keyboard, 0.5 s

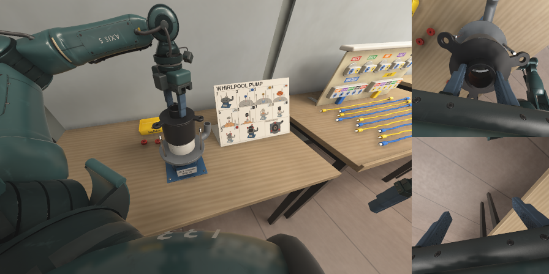R 414 301 93, 0 100 0, -88 0 48, 110. L -93 221 383, 0 100 0, 74 0 -67, 49. Base. Head 29 41. Camera 507, 0 66 75, 100 0 0

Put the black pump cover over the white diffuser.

L> d1 f37 x6
